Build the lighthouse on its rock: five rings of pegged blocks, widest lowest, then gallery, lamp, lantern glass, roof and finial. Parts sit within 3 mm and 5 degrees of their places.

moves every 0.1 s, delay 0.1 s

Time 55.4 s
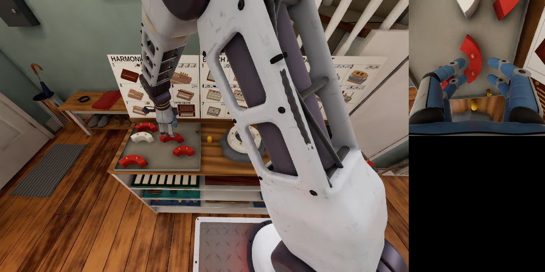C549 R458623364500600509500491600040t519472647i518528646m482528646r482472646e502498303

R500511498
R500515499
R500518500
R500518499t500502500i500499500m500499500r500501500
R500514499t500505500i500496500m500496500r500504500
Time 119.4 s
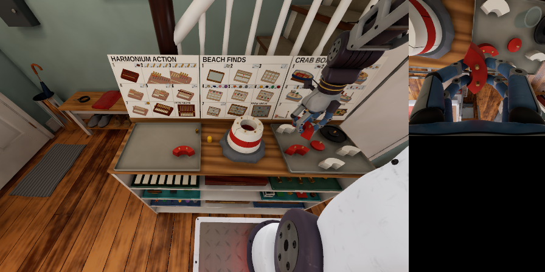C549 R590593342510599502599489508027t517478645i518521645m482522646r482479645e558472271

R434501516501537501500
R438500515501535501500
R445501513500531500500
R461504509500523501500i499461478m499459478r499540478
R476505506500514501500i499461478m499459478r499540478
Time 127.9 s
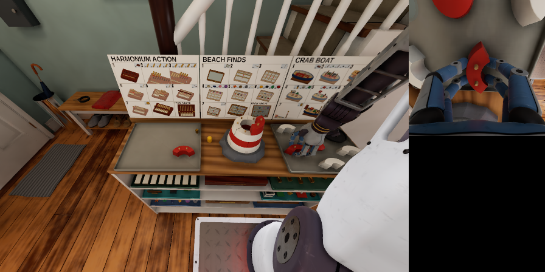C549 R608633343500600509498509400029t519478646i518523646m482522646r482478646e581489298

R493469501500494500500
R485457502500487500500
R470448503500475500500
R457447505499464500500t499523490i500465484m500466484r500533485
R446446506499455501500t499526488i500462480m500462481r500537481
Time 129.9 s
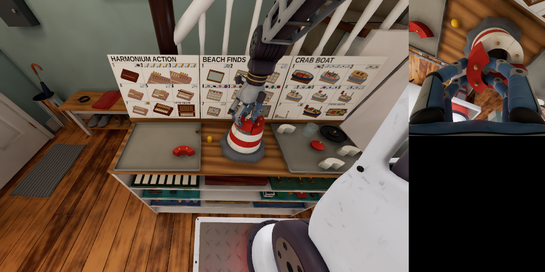C549 R537594351493600496588508546028t519479646i518523646m482522646r482478645e545474278

hold
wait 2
R502502501501500500500
R503503501
R504504501501501501500
R503504501501501501500
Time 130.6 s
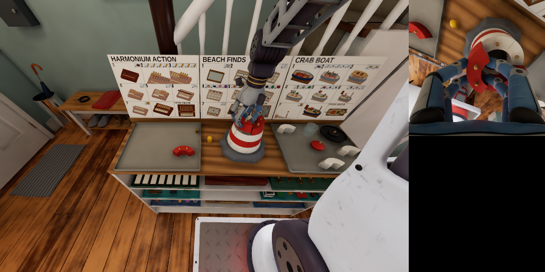C549 R537596351493600497589508546028t519479646i518523646m482522646r482478645e545474279

R502505500
R501505500
R501505500
R500505500
R500505500
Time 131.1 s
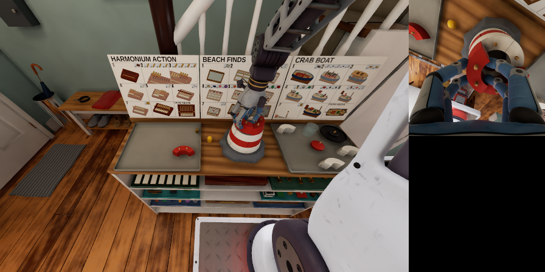C549 R538598351492600498589508545028t519479646i518523646m482522646r482478645e546475280

R500505500
R500503500
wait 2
Rt500515494i500477491m500477491r500522492
R500500500t500499500i500499500m500499500r500501500
Ri500501500m500501500r500499500
hold
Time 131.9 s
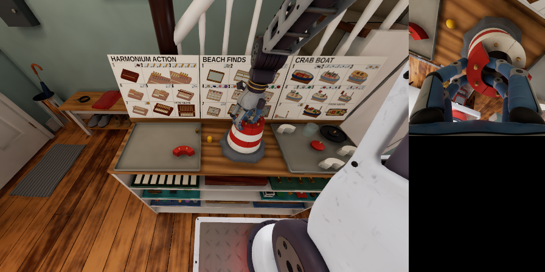C549 R538600351492600498589508545033t519476646i518525646m482524646r482476646e546475281

Rt500500499
Rt500499500i500501500m500501500r500500499
Rt500496500i500503500m500503500r500497500
Ri500504500m500504500r500496500
R500499500
R500494500i500501500r500499500
R499486500r500499500
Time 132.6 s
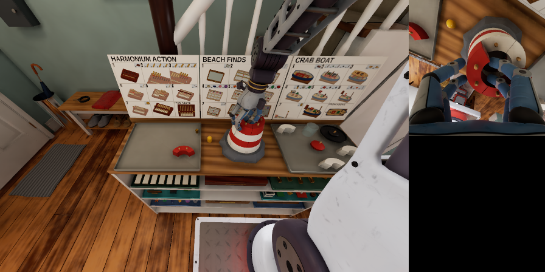C549 R538599351492600498589508545041t519472646i518529646m482528646r482472646e546475281

R498477500501499500500t500499500
R495472499501497499500r500499501
R485477497500492499500i500501500m500501500r500499501
R472489496500486498500t499499501r500499501
R458503494501478497500
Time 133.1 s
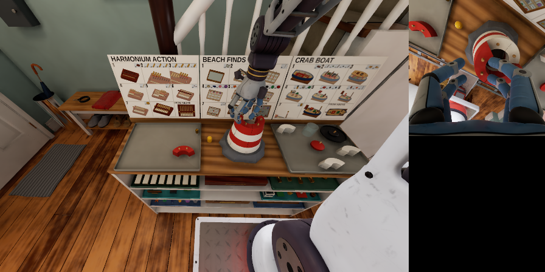C549 R534589350493600498585506552042t519471646i518529646m482529646r482471646e545473274

R447514491502472497500
R440525490503469497500
R437532490503468497500
R436536490504467498500
R437537489504467498500
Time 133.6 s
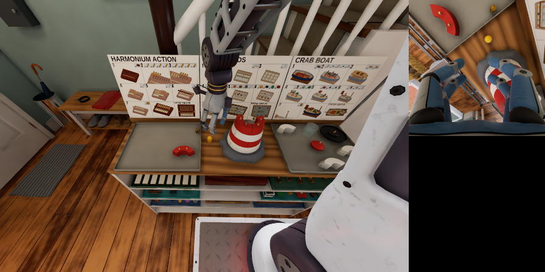C549 R506599346501600501549499587043t518471647i518530646m482529646r482471647e535474278

R440537489504469499500
R444537491504471500500
R455535493503476500500
R467531495502483501500
R482523497501491501500
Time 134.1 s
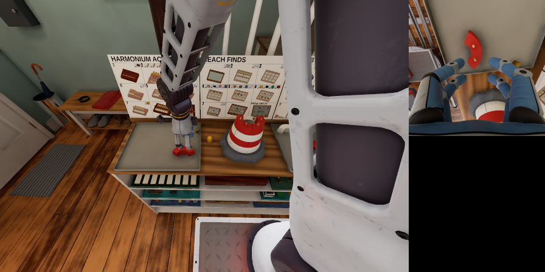C549 R478617342501600508502492600043t518471647i518530646m482529646r482471647e516482287

R493515499501496501500
hold
hold
R500500500
hold
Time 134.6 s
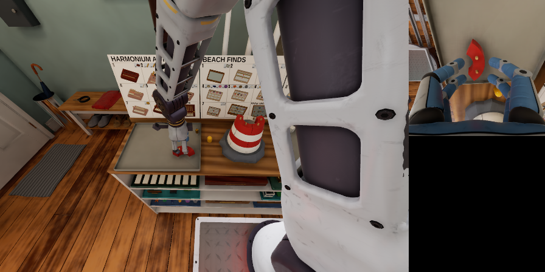C549 R475623341500600509496491600043t518471647i518530646m482529646r482471647e511486290

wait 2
R500502501
R500506502
R500512502
R500516501
R501518500
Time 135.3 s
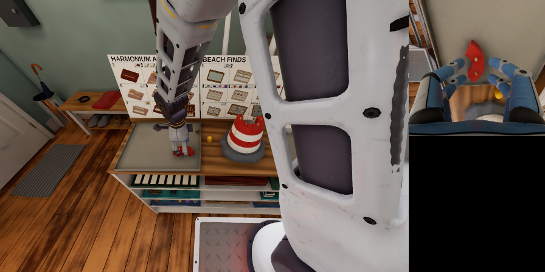C549 R475625342500600509496491600043t518471647i518530646m482529646r482471647e510487292

R500518500t500502500i500499501m500499501r500502500
R500514500t500506500i500496501m500496501r500505500
R500509500i500495500r500505500
Rt500506500i500494500m500494500r500505500
R500502500t500506500i500494500m500494500r500505500
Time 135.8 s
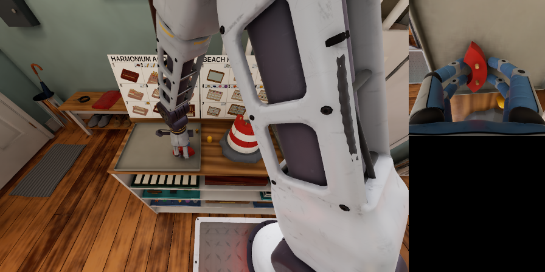C549 R475633342500600509496491600036t518475647i518527647m482527647r482474647e507491296

Rt500501499i500498499m500498499r500501499
Rt500512496i500482494m500481494r500518494
Rt501524489i500466484m500466484r500533484
Rt501532484i500457476m500457476r500543476
hold
Rt501529485r500541477
R500499500
R500493500
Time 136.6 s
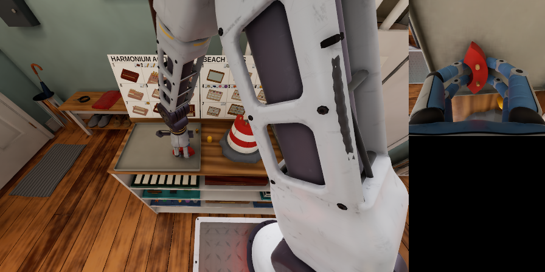C549 R475633342500600509496491600027t518480646i518523646m482523646r482478646e507491297

R501484500
R506470502
R514459505
R528451509500501500500
R541449514500502500500
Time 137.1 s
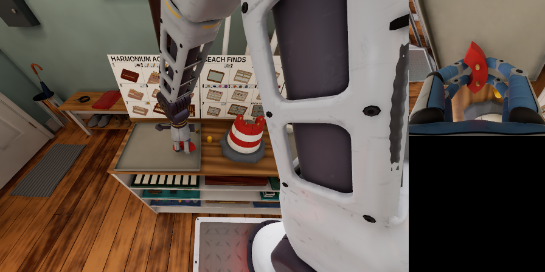C549 R479620343500600509496491600027t518480646i518523646m482523646r482478646e517483288

R552448518500503500500
R559449520499503500500
R562450521499503499500
R563453521500503499500
R563463521500503499500
